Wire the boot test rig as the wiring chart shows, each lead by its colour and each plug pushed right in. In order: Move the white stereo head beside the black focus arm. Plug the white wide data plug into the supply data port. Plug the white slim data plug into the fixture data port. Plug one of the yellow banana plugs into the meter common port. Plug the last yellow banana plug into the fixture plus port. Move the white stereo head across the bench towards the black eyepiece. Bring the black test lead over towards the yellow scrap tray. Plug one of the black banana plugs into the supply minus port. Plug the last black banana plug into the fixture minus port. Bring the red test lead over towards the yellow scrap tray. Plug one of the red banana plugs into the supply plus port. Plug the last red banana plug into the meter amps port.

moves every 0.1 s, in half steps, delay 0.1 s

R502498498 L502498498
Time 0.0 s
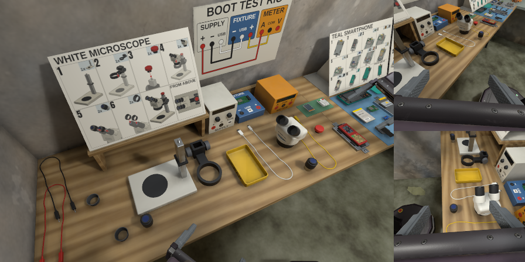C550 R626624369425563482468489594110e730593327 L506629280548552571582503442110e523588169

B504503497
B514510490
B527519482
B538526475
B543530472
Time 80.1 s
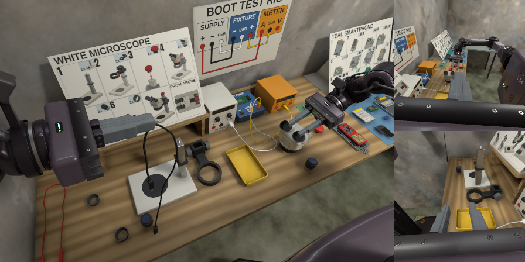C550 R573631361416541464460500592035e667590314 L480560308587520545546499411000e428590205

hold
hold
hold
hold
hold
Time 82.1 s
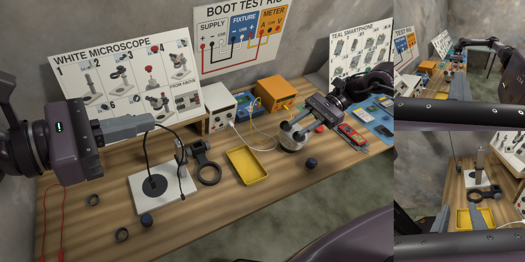C550 R573631361416541464460500592035e667590314 L480560308587520545546499411000e428590205

hold
hold
hold
hold
hold
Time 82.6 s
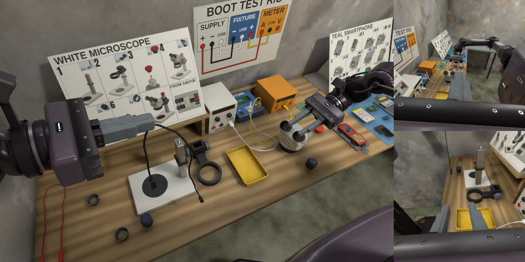C550 R573631361416541464460500592035e667590314 L480560308587520545546499411000e428590205

hold
hold
hold
hold
hold
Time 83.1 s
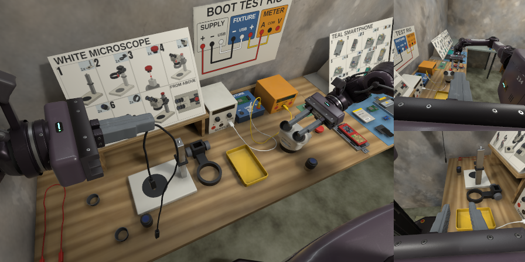C550 R573631361416541464460500592035e667590314 L480560308587520545546499411000e428590205

hold
hold
hold
hold
hold
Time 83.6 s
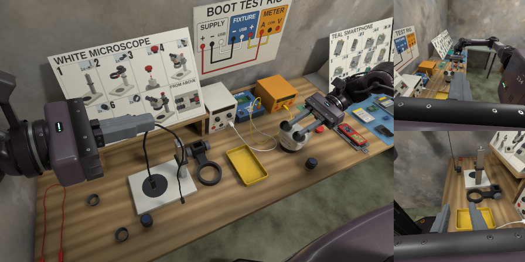C550 R573631361416541464460500592035e667590314 L480560308587520545546499411000e428590205

hold
hold
hold
hold
hold
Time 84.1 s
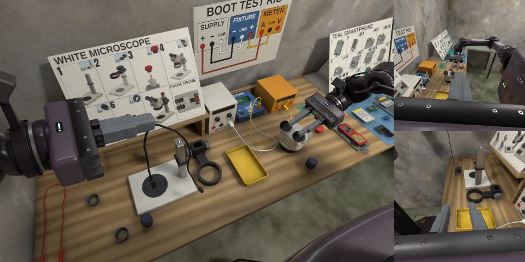C550 R573631361416541464460500592035e667590314 L480560308587520545546499411000e428590205

hold
hold
hold
hold
hold
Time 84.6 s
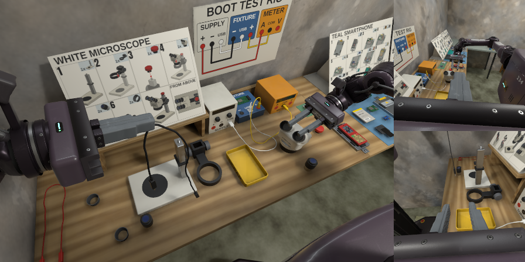C550 R573631361416541464460500592035e667590314 L480560308587520545546499411000e428590205

hold
hold
hold
hold
hold
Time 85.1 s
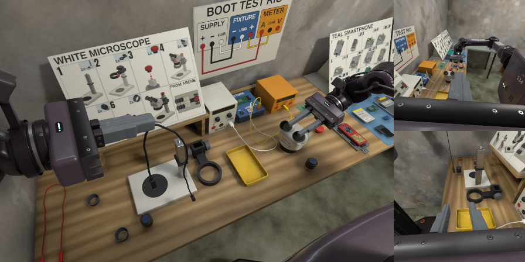C550 R573631361416541464460500592035e667590314 L480560308587520545546499411000e428590205

hold
hold
hold
hold
hold
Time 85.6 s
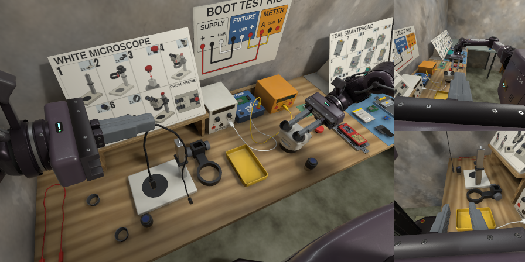C550 R573631361416541464460500592035e667590314 L480560308587520545546499411000e428590205

hold
hold
hold
hold
hold
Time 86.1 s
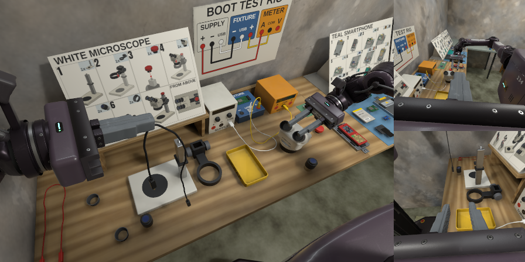C550 R573631361416541464460500592035e667590314 L480560308587520545546499411000e428590205

hold
hold
hold
hold
hold
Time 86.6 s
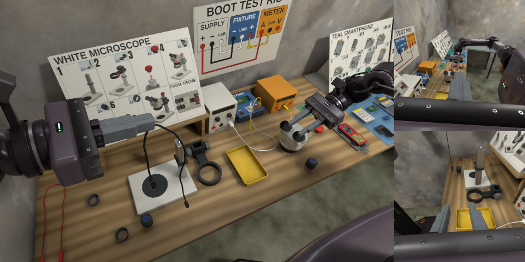C550 R573631361416541464460500592035e667590314 L480560308587520545546499411000e428590205

hold
hold
hold
hold
hold
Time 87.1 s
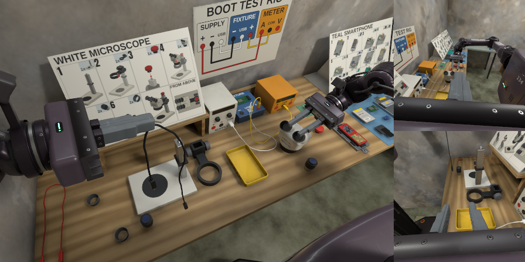C550 R573631361416541464460500592035e667590314 L480560308587520545546499411000e428590205

hold
hold
hold
hold
hold
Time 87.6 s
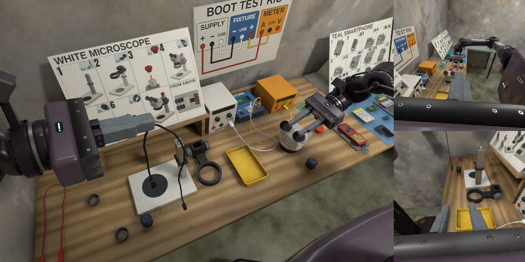C550 R573631361416541464460500592035e667590314 L480560308587520545546499411000e428590205

hold
hold
hold
hold
hold
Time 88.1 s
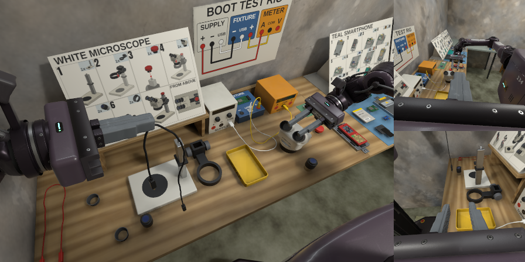C550 R573631361416541464460500592035e667590314 L480560308587520545546499411000e428590205

hold
hold
hold
hold
hold
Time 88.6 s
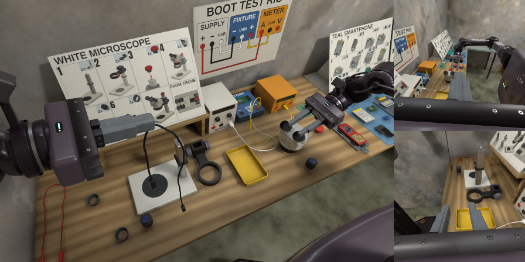C550 R573631361416541464460500592035e667590314 L480560308587520545546499411000e428590205

hold
hold
hold
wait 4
L498510500500500502500
L494522504
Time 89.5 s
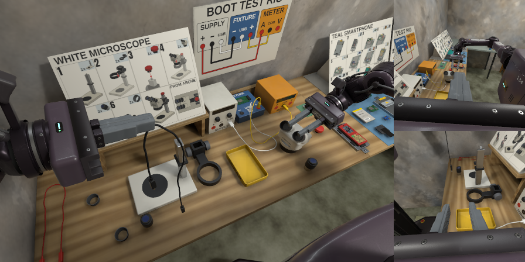C550 R573631361416541464460500592035e667590314 L480560308587520545546499411000e428590205

L488540508498502504500
L484556512498502506500
L482564516498502506500
L484566516496502506500
L498566514496500508500
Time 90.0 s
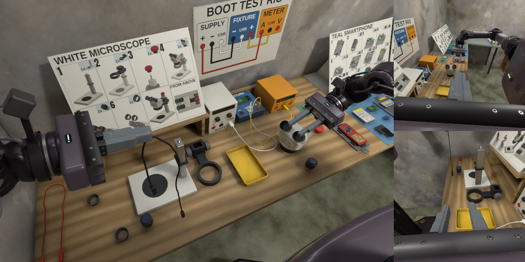C550 R573631361416541464460500592035e667590314 L477572311587524543544500410000e428590205

L516566514496500508500
L534568514496502510500
L548570515496502510500
L552570515496500510500
L550572513496500510500
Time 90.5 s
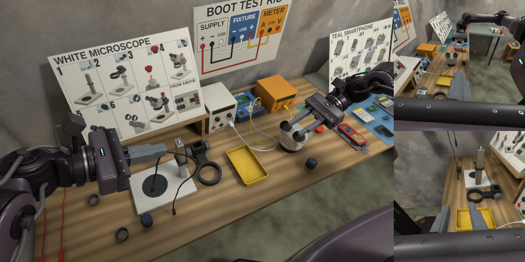C550 R573631361416541464460500592035e667590314 L482591316585533541543500410000e427589207

L546574509496500510500
L540576503494502510500
L532578492494502512500
L524580482494502514500
L518582476494502514500
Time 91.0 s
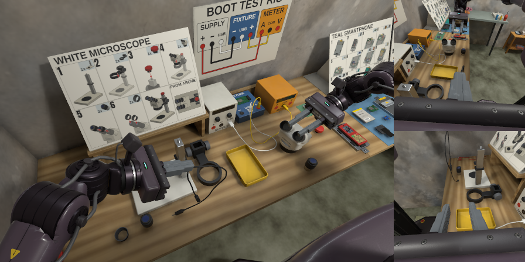C550 R573631361416541464460500592035e667590314 L494612318582543538542499409000e426588212

L514584472494502514500
L514586472494502514500
L518584476494504514500
L530576490496504512500e490498534
L544566505498502510500e485494554
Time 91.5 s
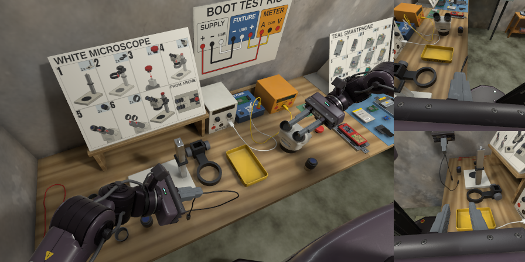C550 R573631360416541464460500592035e667590314 L499636311577555533540499408000e425589214

L554560515498500508500e485494572
L560560521498500506500e487496588
L560558523498502504500
L560558521498502504500
L560558521498500506500
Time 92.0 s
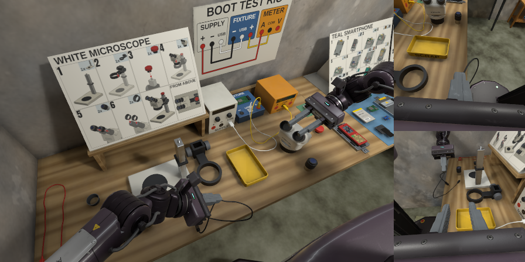C550 R573631361416541464460500592035e667589314 L513654316574561530537500407000e422588234

L560556523498500506500
L556556521498502504500
L550556519498502504500
L542552517500500506500e527522574
L536550514500498506500
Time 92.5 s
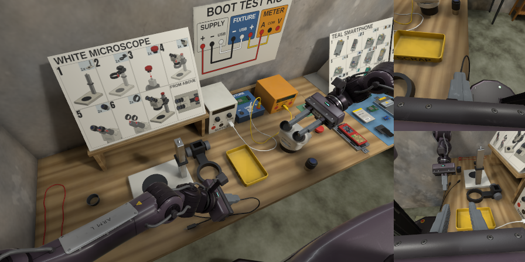C550 R573631361416541464460500592035e667589314 L529670322571565526536499407000e426595259

L528550512498498506500
L526548510498500506500
L518538506498500506500
L512526502
L506512500500500502500
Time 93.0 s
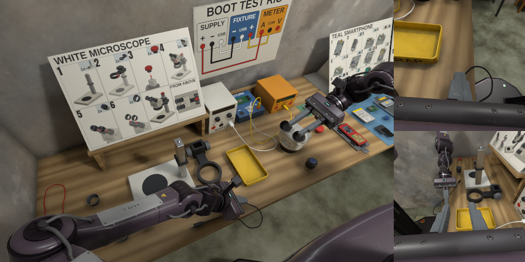C550 R573631361416541464461500592035e667589314 L537684325567570525536499407000e433601273

hold
hold
hold
hold
L498498498
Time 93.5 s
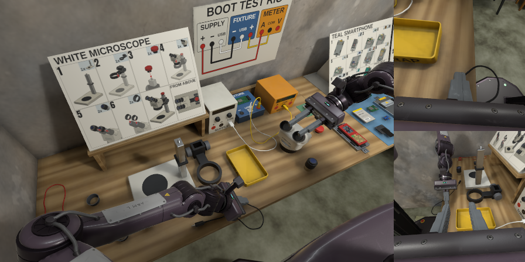C550 R573631361416541464460500592035e667589314 L538685325566571525536500407000e434602274

hold
hold
L498500498
hold
hold
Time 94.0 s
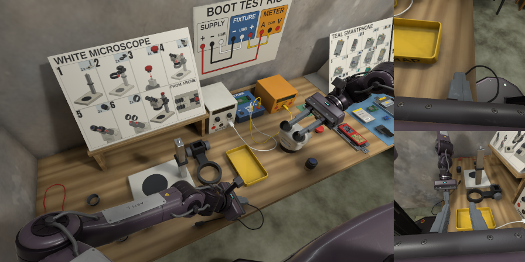C550 R573631361416541464460500592035e667589314 L538685325566571525536500407000e434602274

hold
hold
hold
hold
hold
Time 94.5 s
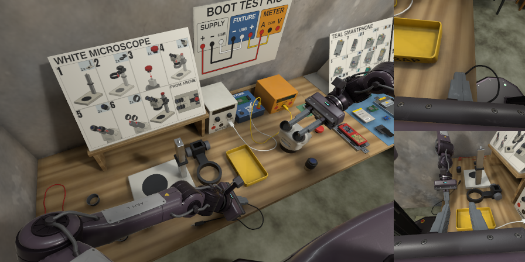C550 R573631361416541464460500592035e667589314 L538685325566571525536500407000e434602274

hold
hold
hold
hold
hold
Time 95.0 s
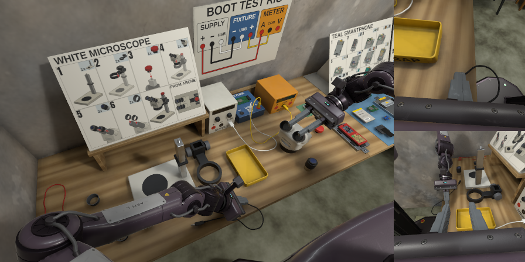C550 R573631361416541464460500592035e667589314 L538685325566571525536500407000e434602274

hold
hold
hold
hold
hold
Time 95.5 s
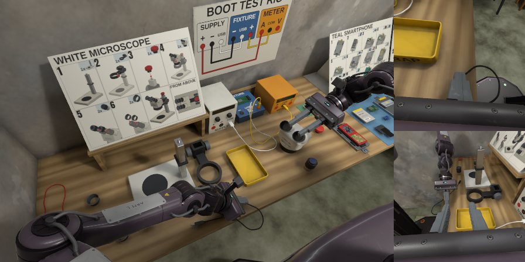C550 R573631361416541464460500592035e667589314 L538685325566571525536500407000e434602274

hold
hold
hold
hold
hold
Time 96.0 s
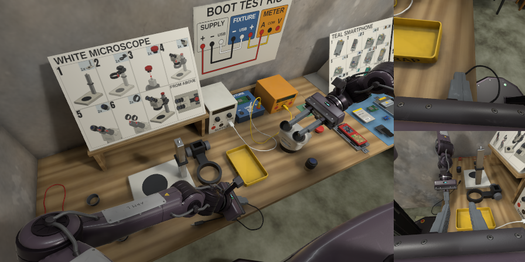C550 R573631361416541464460500592035e667589314 L538685325566571525536500407000e434602274

hold
hold
hold
hold
hold
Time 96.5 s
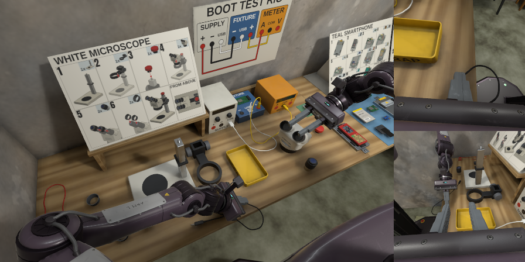C550 R573631361416541464460500592035e667589314 L538685325566571525536500407000e434602274

hold
hold
hold
hold
hold
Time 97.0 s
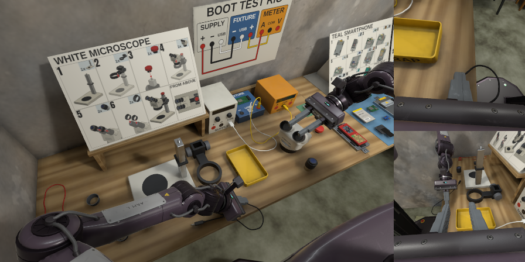C550 R573631361416541464460500592035e667589314 L538685325566571525536500407000e434602274

hold
hold
hold
hold
hold
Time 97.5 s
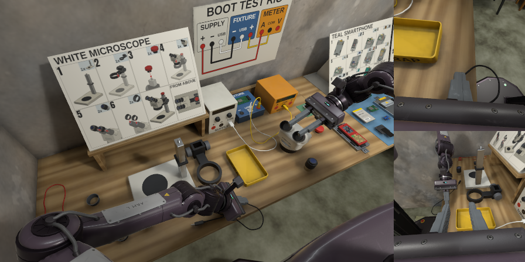C550 R573631361416541464460500592035e667589314 L538685325566571525536500407000e434602274

hold
hold
hold
hold
hold
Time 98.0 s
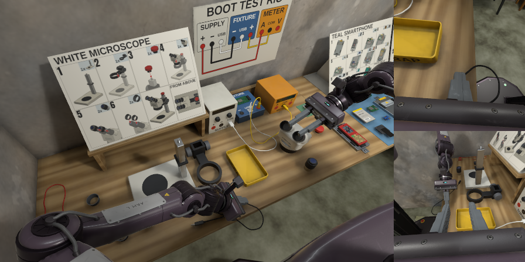C550 R573631361416541464460500592035e667589314 L538685325566571525536500407000e434602274

hold
hold
hold
hold
hold
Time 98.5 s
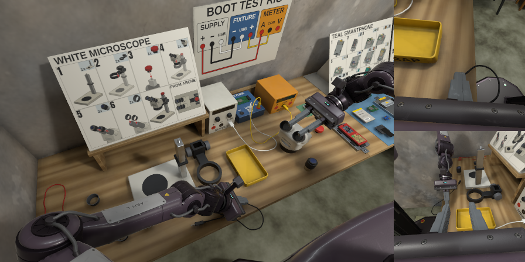C550 R573631361416541464460500592035e667589314 L538685325566571525536500407000e434602274

hold
hold
hold
hold
hold
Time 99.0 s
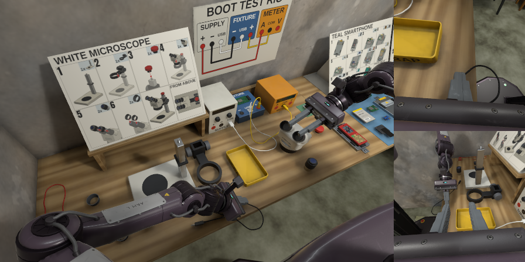C550 R573631361416541464460500592035e667589314 L538685325566571525536500407000e434602274

hold
hold
hold
hold
hold
hold
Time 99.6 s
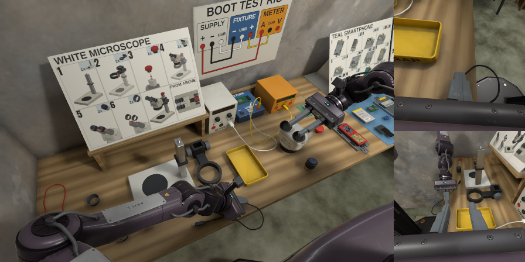C550 R573631361416541464460500592035e667589314 L538685325566571525536500407000e434602274

hold
hold
hold
hold
hold
hold
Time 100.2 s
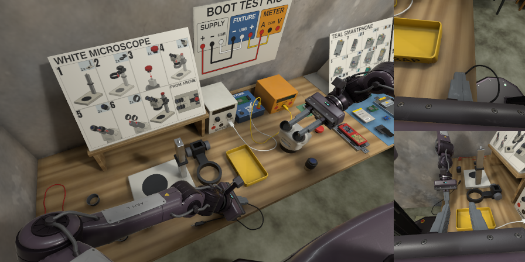C550 R573631361416541464460500592035e667589314 L538685325566571525536500407000e434602274

hold
hold
hold
hold
hold
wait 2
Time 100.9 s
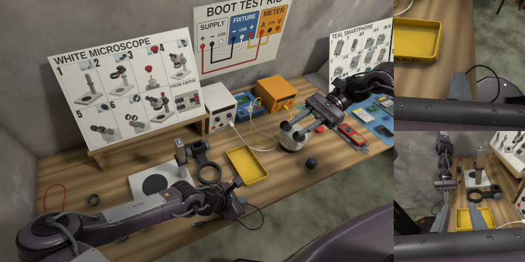C550 R573631361416541464460500592035e667589314 L538685325566571525536500407000e434602274

hold
hold
hold
hold
hold
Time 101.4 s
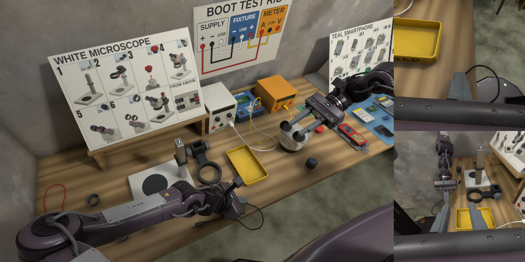C550 R573631361416541464460500592035e667589314 L538685325566571525536500407000e434602274

hold
hold
hold
hold
hold
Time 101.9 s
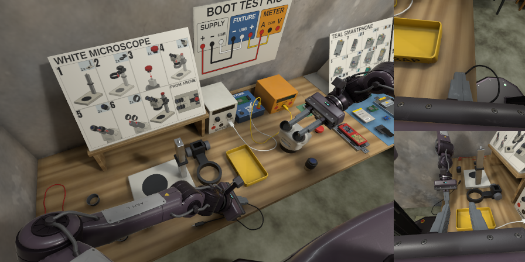C550 R573631361416541464460500592035e667589314 L538685325566571525536500407000e434602274

hold
hold
L498498498500500500526
hold
hold
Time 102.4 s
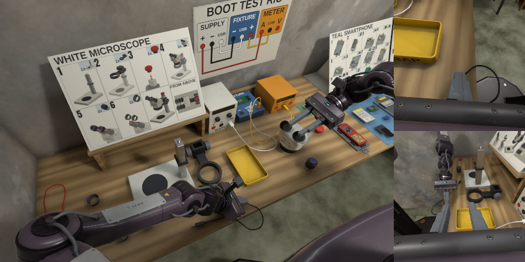C550 R573631361416541464460500592035e667589314 L538685326566571525536500407000e433602274

hold
hold
hold
hold
hold
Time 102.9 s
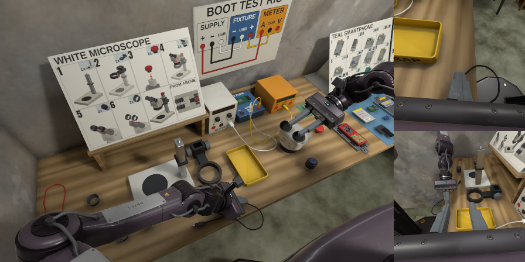C550 R573631361416541464460500592035e667589314 L538685326566571525536500407000e433602274

hold
hold
L498496496
L492484494
L484470492
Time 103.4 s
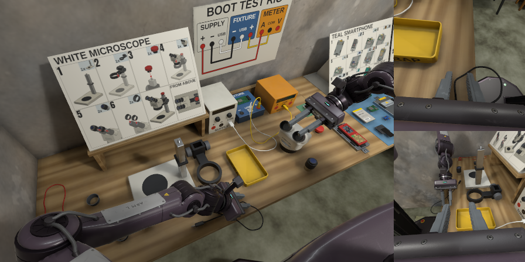C550 R573631361416541464460500592035e667589314 L538685325566571525536499407026e433602274

L470452490
L456438487500498500500
L432432493502490498500
R496496496500500500495 L412432499502484496500
R488488488502500498500 L396432503502480496500
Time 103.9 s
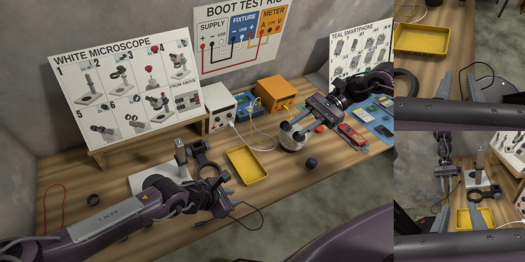C550 R573631361416541464460500592035e667589314 L525670324565570529541500409026e426594261

R474480480502500496500 L388434507502478496500
R452482465504502492500 L386434507502478496500
R433490451504502488500 L384434508504478494500
R419496441504502486500 L382440508504478494500
R413500439506502488500 L380452508502476496500
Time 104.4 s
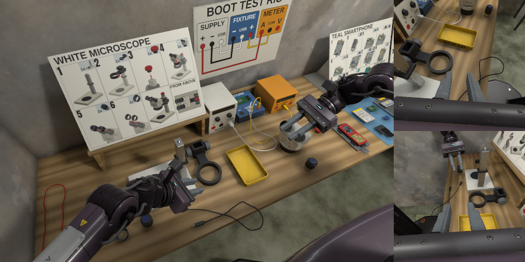C550 R561628352419548466461501592030e667589313 L494652326561566544559500419026e422588230

R413502437506504488500 L374466508498466498500
R413502437506504486500 L370478508494456502500
R413502437506502486500 L366490506494450504500
R415502439506502488500e447498565 L364500506496448504500
R415502437506504488500e433492569 L362504506498448504500e510508472
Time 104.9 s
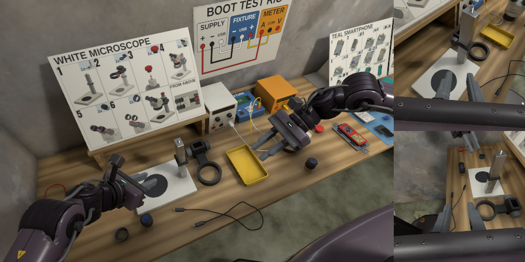C550 R536629335425560470463500593030e660590324 L458645329540567562585499447026e426589211

R415502437506504486500 L362506506500448504500
R415502437504502486500 L362504506502448502500
R417504439504502488500 L364506504504450500500
R429520447506504490500 L368516504506450500500
R447540459506502492500 L376526504508450500503
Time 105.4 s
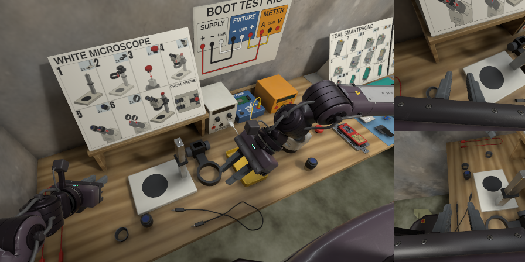C550 R512631319433570475466500594030e636588344 L420647331506567574600499493026e428591205

R470570474502502494500 L394536503504458500500
R488594488e472536508 L408546505498466500500
R496604494500500500500e488546500 L418558507496470502500e481498548
R498606498502500500500 L422568507498472502503e481494554
R498604494 L424570505498472500495e481496562
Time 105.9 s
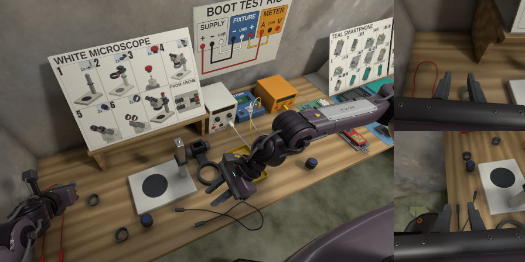C550 R505653314435573477467500594030e623595349 L391660333479567572596499528029e426591212

R498600494 L430570503498474500500e483504564
R498574496 L448550503500480502500e487504554
R502546498500500500500 L470530502500486502506
R504520498 L488512502
hold
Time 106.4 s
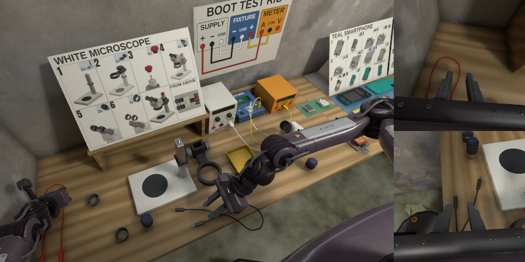C550 R504674313436573477467500594030e620607347 L376675334466567566589500546024e423591224

hold
hold
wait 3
L504496498
R504498500 L506496498
L506496500
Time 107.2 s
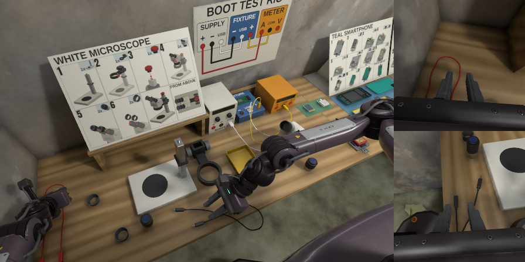C550 R504674313436573478467500594030e620607347 L376675334466567566589500546024e423591225

hold
hold
hold
R494510492500502500495
R484522486500502500493
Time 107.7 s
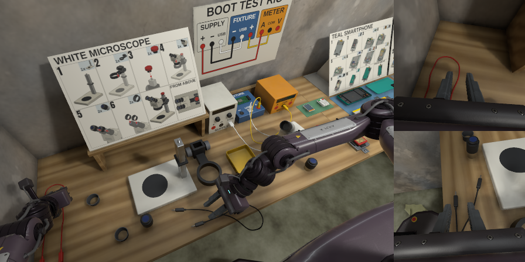C550 R504674313436573478467500594030e620607347 L376675334466567566589500546024e423591225

R476534480500504500500
R472540476502504498500
R476536480502504500500
R486530488
R496526494 L504496498
